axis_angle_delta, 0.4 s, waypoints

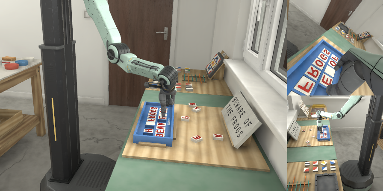R 532 -210 72, 1 4 -100, 3 100 4, 34, tips 19 20 149, 19 93 150, 8 53 85, -13 50 75. Base. Camera 599 -1521 614, -13 93 -33, 99 15 3

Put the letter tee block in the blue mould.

position: 9.6 10.0 1.0; rotation: -0.02 0.01 -1.00 18.8; gripper: 4.0; thumb: 0.0 -0.5 0.0; index: 0.0 0.4 0.0; middle: 0.0 -0.1 0.4; ring: 0.0 -0.2 0.4
base: 0.0 0.0 0.0
